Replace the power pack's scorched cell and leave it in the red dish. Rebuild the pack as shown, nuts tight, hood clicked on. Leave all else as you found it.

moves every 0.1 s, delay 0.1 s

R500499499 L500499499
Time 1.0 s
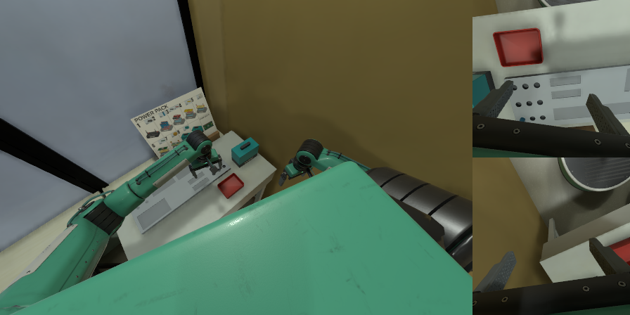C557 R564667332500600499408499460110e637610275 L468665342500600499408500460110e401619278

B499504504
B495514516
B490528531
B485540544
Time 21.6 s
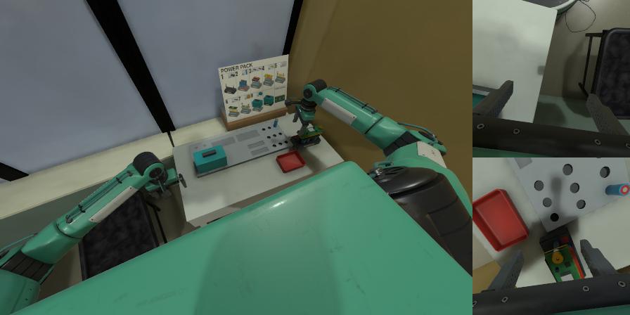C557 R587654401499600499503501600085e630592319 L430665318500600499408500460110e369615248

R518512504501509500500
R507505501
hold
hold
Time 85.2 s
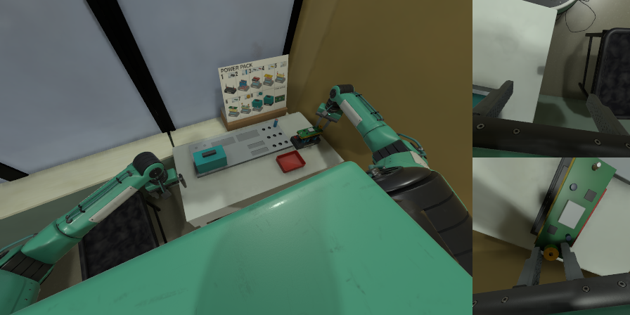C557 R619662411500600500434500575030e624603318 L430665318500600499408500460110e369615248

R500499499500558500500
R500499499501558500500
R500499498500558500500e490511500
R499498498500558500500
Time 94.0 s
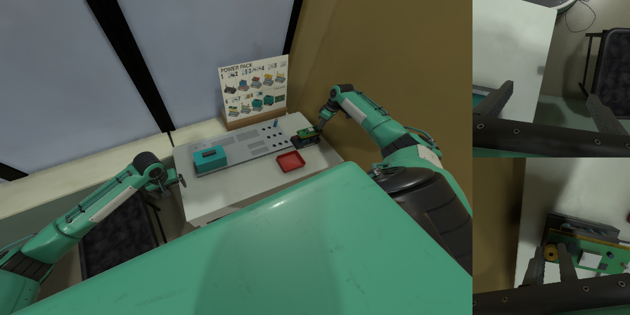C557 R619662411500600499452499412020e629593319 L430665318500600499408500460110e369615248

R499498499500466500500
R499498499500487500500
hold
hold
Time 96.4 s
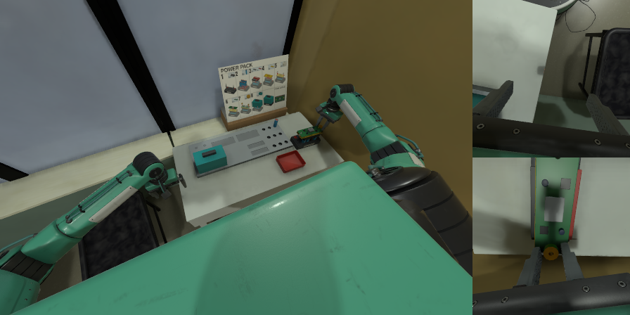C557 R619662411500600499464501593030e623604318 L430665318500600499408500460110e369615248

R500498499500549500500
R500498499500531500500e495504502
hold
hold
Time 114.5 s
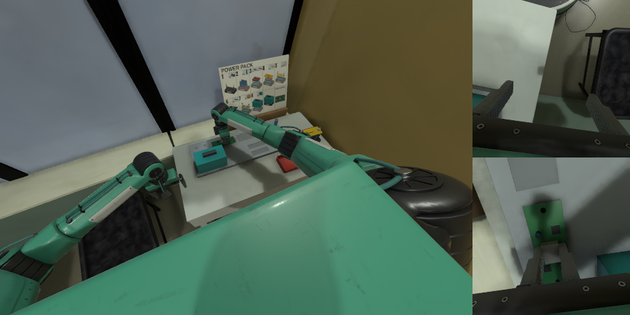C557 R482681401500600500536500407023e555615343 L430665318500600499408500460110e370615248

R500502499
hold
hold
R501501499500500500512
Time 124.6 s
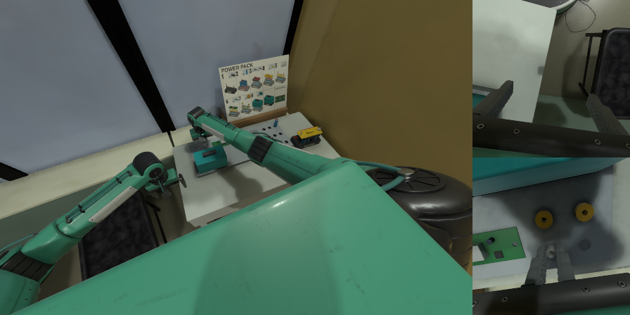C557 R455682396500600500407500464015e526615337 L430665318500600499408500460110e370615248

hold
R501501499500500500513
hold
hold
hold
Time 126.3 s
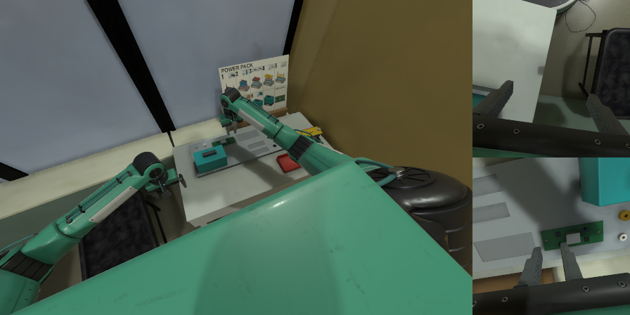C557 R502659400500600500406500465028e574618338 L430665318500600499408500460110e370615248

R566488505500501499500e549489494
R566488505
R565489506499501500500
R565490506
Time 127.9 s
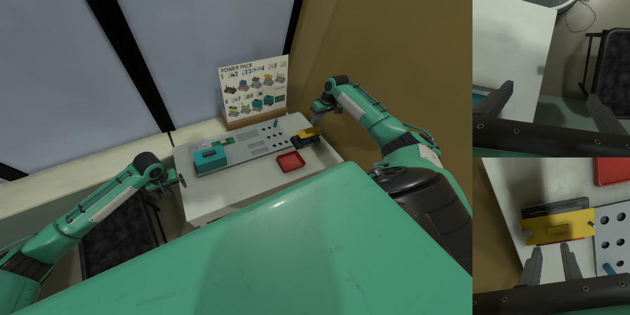C557 R615655411499600500405499468028e628593319 L430665318500600499408500460110e369615248

R514516500
R504507499
R500500498
hold
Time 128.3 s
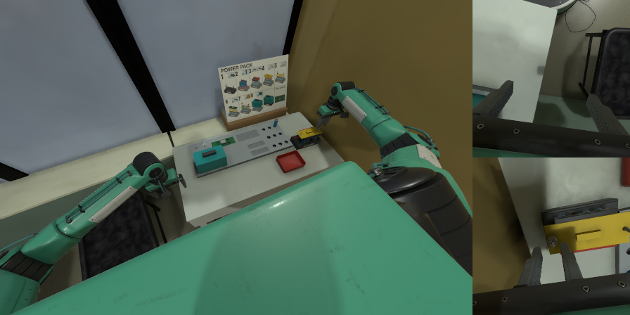C557 R619660412500600500405500468028e628594319 L430665318500600499408500460110e369615248

hold
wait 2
R497498499
hold
hold
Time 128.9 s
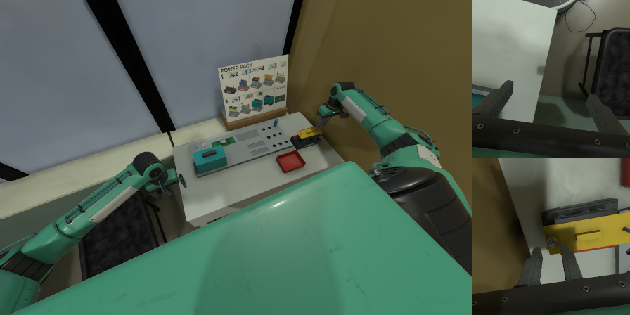C557 R619660412500600500405500468028e628594319 L430665318500600499408500460110e369615248

hold
R500505496
R501511495
R500513496
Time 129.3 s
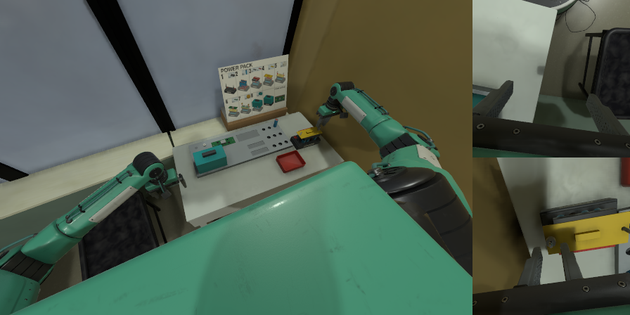C557 R619662411500600500405500468028e628595319 L430665318500600499408500460110e369615248

R500512498
R500508498
hold
hold
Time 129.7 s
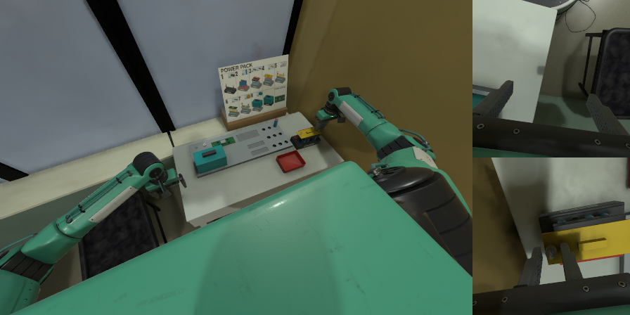C557 R619666411500600500405500468028e627597319 L430665318500600499408500460110e369615248

hold
hold
R499498499500500500472
hold
hold
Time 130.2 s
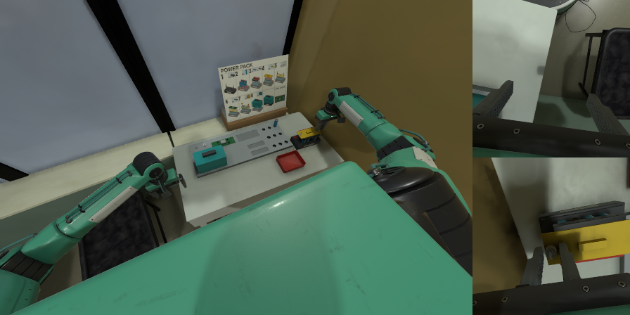C557 R619666411500600500405500468015e627597319 L430665318500600499408500460110e369615248

hold
R500497499
R500488499
R500477498
R499467498
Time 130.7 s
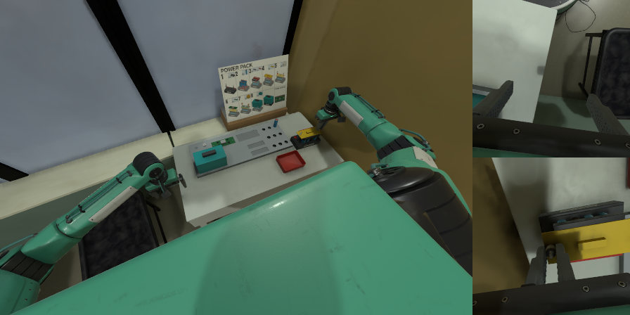C557 R619662411500600500405500468015e628595318 L430665318500600499408500460110e369615248

R495463498
R480469496
R462479494e498498504
R448487493500499500500
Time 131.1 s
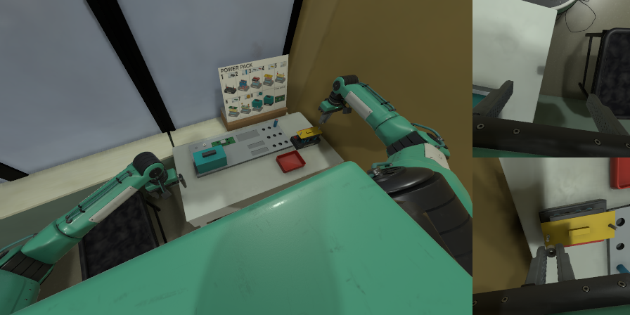C557 R613650410500600500405500468015e630591319 L430665318500600499408500460110e369615248

R440492492
R436497490
R435500490
R436501491
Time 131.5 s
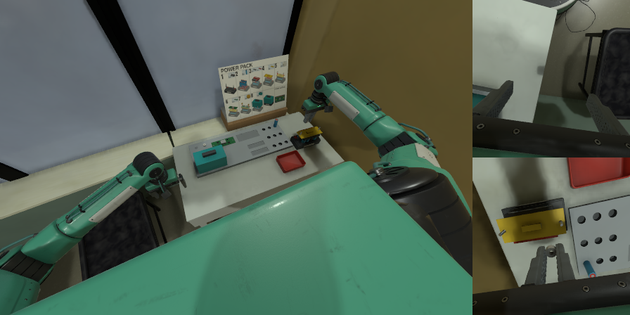C557 R584648406500600500405500468015e624597322 L430665318500600499408500460110e370615248

R436502491
R436504491500499501500
R436505491
R436505491
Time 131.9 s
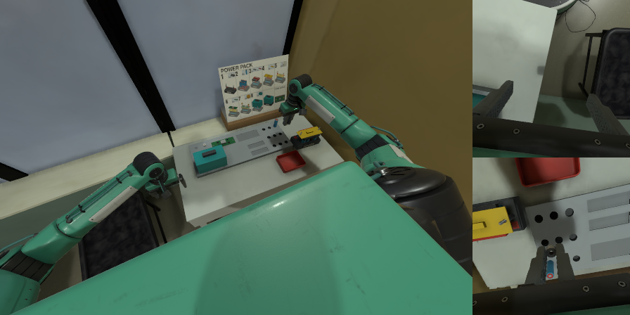C557 R560649404500600500406500467015e611606328 L430665318500600499408500460110e370615248

R436506491
R437507491500499500500
R437507491
R437508491
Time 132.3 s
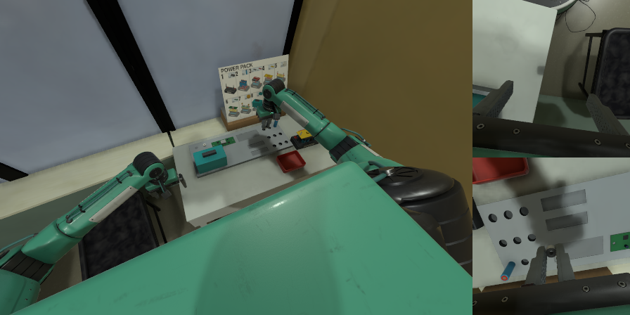C557 R532653400500600500406500466015e593614334 L430665318500600499408500460110e370615248

R436508491
R436509491
R437509491
R438510492500499500500
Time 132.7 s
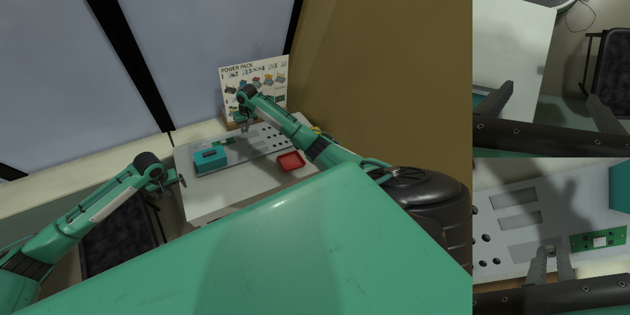C557 R501657397500600499406500466015e572618338 L430665318500600499408500460110e370615248

R438511492
R438512491
R438513491
R438514491501499501500
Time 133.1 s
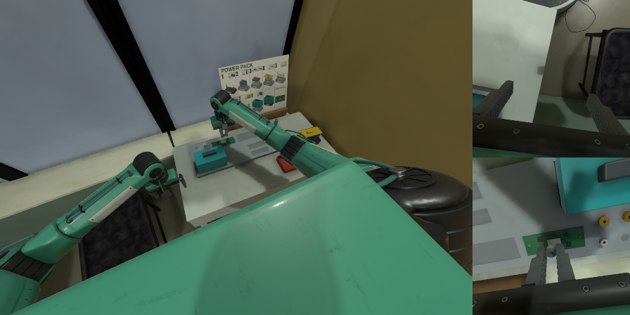C557 R478662394501600499406500465015e549619339 L430665318500600499408500460110e370615248

R439515491
R442517492
R447519493
R461519494
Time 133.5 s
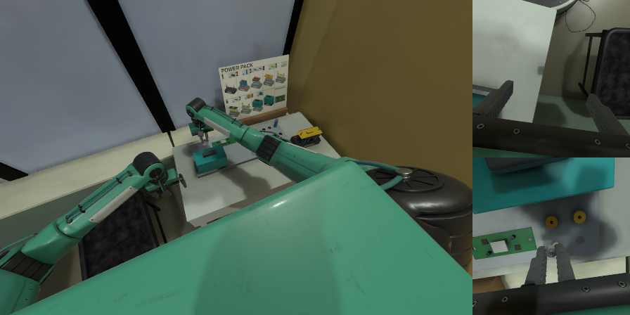C557 R452670391500600499407500464015e526614337 L430665318500600499408500460110e370615248

R477517496
R492514498
R499509499
R502506500
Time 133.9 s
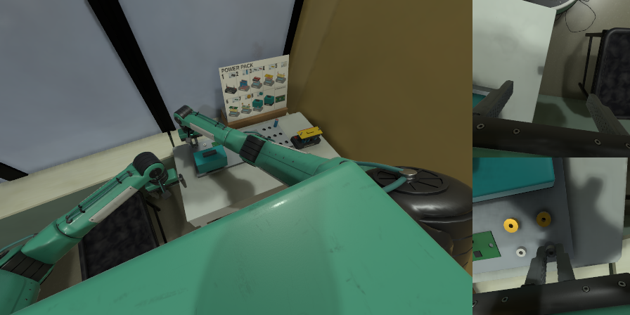C557 R443677390500600500407500464015e518613335 L430665318500600499408500460110e371615248

R502504500
hold
R501500499
hold
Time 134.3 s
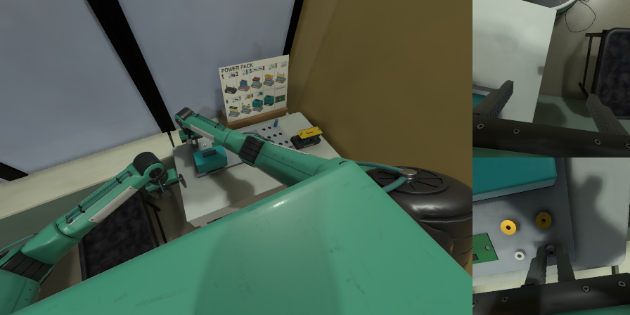C557 R443679390500600500407500464015e518613335 L430665318500600499408500460110e370615248

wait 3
R502499499
R503499499
hold
hold
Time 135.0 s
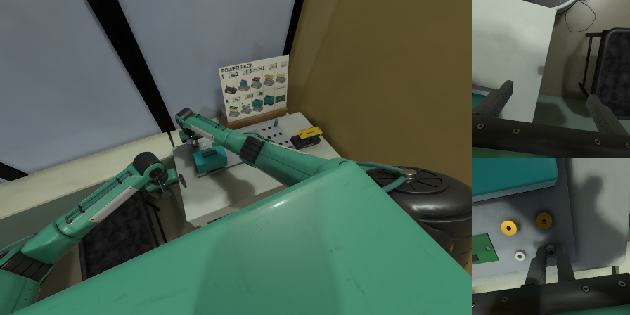C557 R443679390500600500407500464015e519613335 L430665318500600499408500460110e370615248

hold
R501503502
R501507505
R501508504
R501507501
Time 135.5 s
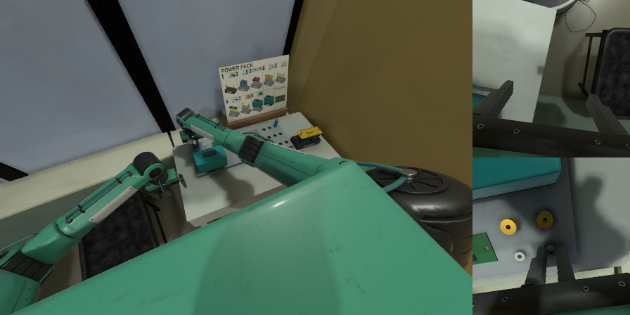C557 R443681391500600500407500464015e517612335 L430665318500600499408500460110e370615248

hold
hold
R501500499
hold
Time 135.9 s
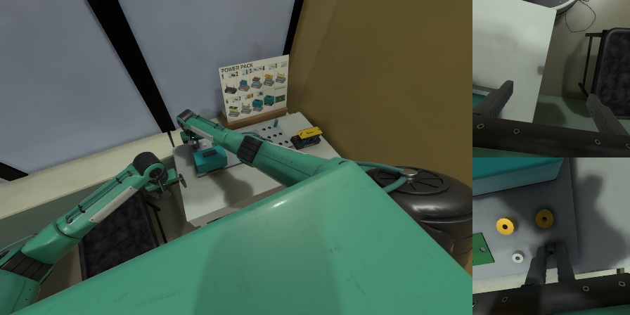C557 R443682391500600500407500464015e516612335 L430665318500600499408500460110e370615248

R501500499500500500513
hold
hold
hold
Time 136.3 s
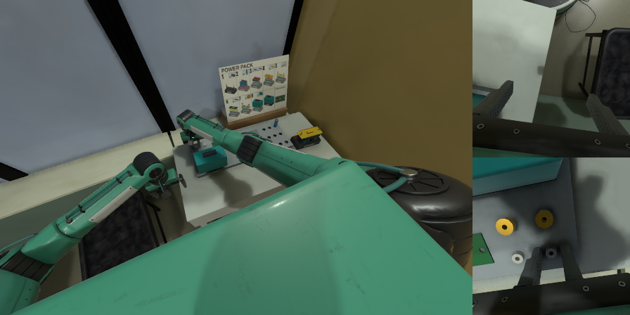C557 R443683391500600500407500464028e516612335 L430665318500600499408500460110e370615248

R502497499
R502488499
R504477500e507495508
R516470501
R532469503
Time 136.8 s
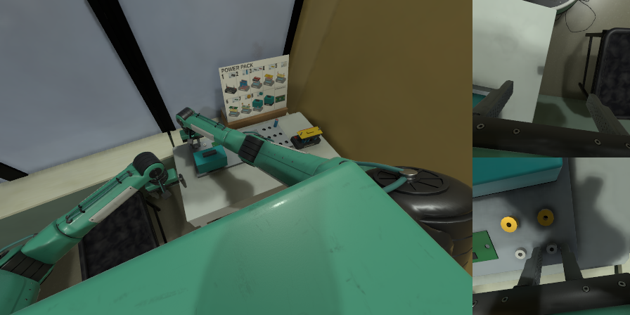C557 R446675392500600500407500464028e522613337 L430665318500600499408500460110e371615248

R548474504
R558477505
R564482506
R565485506
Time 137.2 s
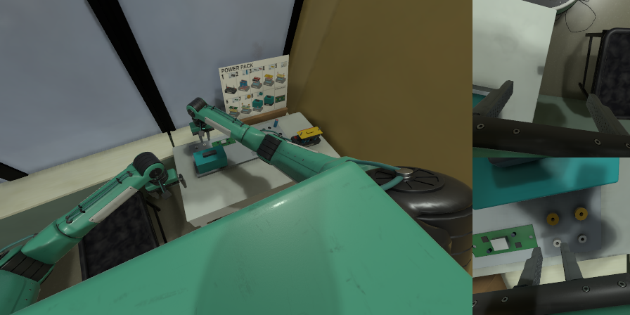C557 R468665394500600500407500464028e544618340 L430665318500600499408500460110e370615248

R565487505499501499500
R564488506e552499501
R565490506
R565491506
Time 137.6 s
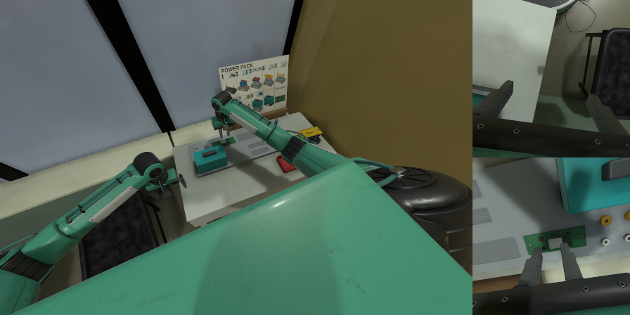C557 R492660396500600500406500465028e568618339 L430665318500600499408500460110e370615248

R565491506500501500500
R564492506
R564493505
R564494505
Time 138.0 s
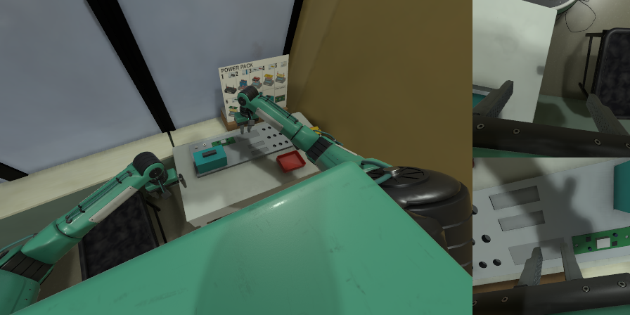C557 R520657399500600500406500466028e589616335 L430665318500600499408500460110e370615248

R564494506500501500500
R564495506
R564496506
R563496506
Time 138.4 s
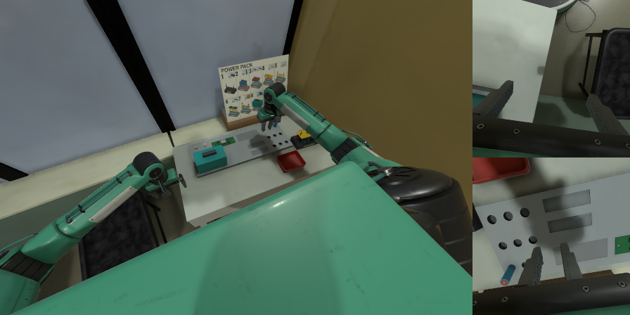C557 R547655402500600500406500466028e608609328 L430665318500600499408500460110e370615248

R563497505
R563498505500501499500
R564500505
R563501505
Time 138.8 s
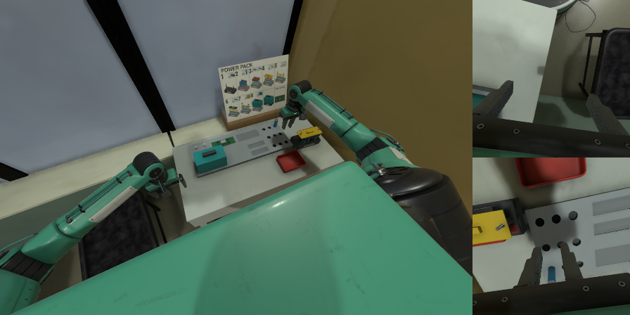C557 R579655405500600500406500467028e621601322 L430665318500600499408500460110e370615248

R561503505
R556506505500501500500
R542509503
R526511501
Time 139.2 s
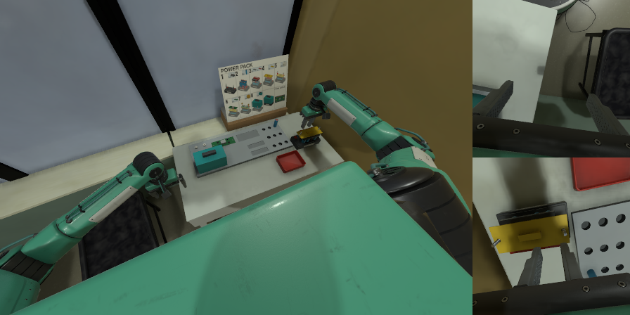C557 R600657407500600499405499468028e628596318 L430665318500600499408500460110e369615248

R511507500
R503502499
hold
hold
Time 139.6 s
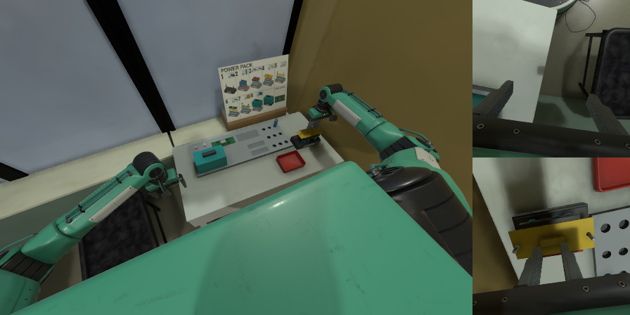C557 R605660407500600499405500468028e628596318 L430665318500600499408500460110e369615248

hold
hold
R498498499
R497498499
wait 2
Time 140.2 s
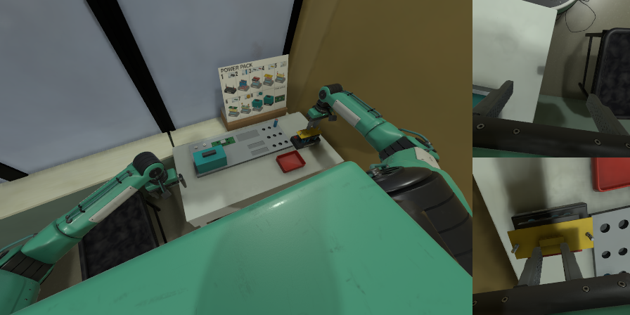C557 R605660407500600499405500468028e628596318 L430665318500600499408500460110e370615248

hold
R500501497500500500525
R500505496
R500506495
R500507495
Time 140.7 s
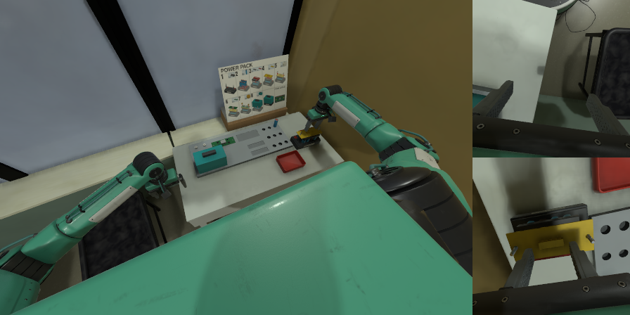C557 R605662407500600499405500468053e628597317 L430665318500600499408500460110e369615248

R500508496
R500509498
R500505499
hold
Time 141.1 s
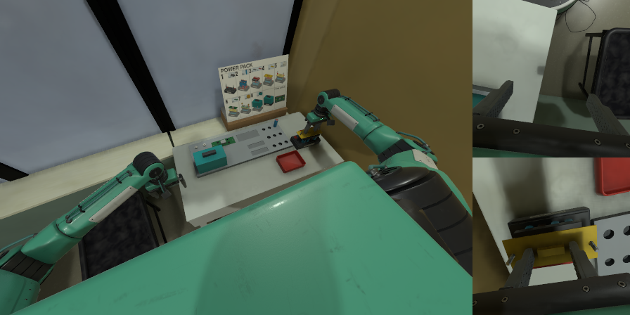C557 R605666406500600499405500468053e628598317 L430665318500600499408500460110e369615248

hold
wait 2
R500499498500500500460
R499499498500500500460
R499498499500500500460
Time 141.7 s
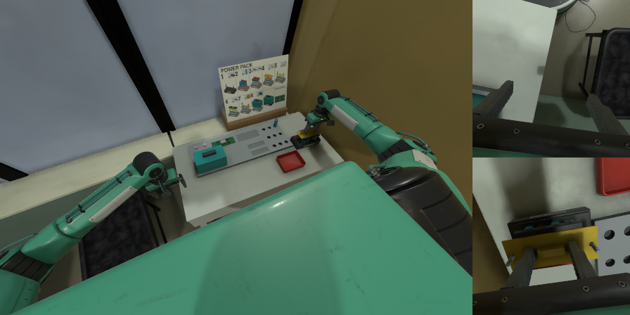C557 R605666406500600499405500468039e628598316 L430665318500600499408500460110e369615248

R500498499500500500490
R500493499501500500490
R500483499501500500490
R499472499e506487503
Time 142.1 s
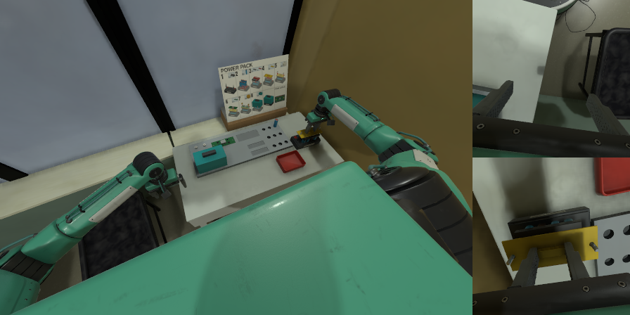C557 R605663406500600500405500468039e629597316 L430665318500600499408500460110e369615248

R499463499
R491463499
R477472500
R461485502
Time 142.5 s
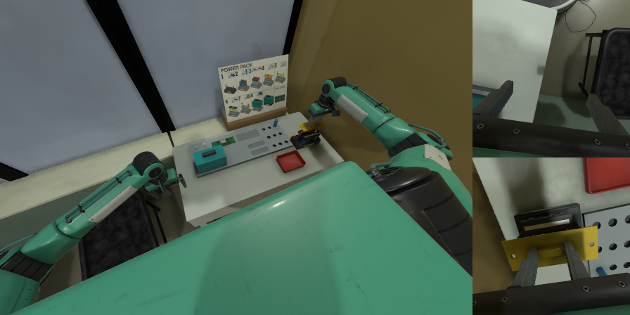C557 R598649407500600500405500468039e630592318 L430664318500600499408500460110e369615248

R447497504499499500500
R440505504
R439510504500499500500
R440513504
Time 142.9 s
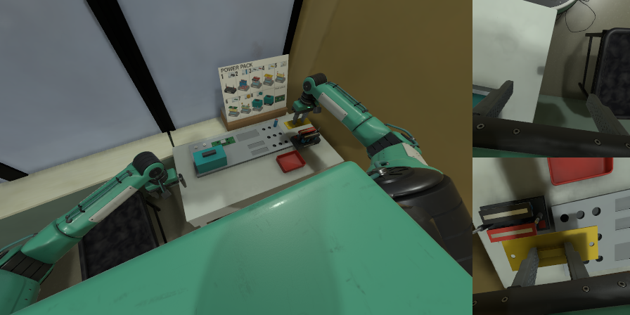C557 R576651408500600499406500467039e618601326 L430665318500600499408500460110e370615248

R440515504501499500500
R441516504
R441518504
R442519504500499501500
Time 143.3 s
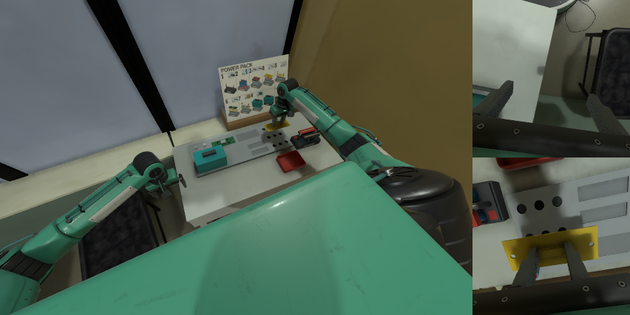C557 R548660411500600499406500466039e601609333 L430664318500600499408500460110e370615248

R442521503
R445522503501499500500
R448523503501499500500
R457522503
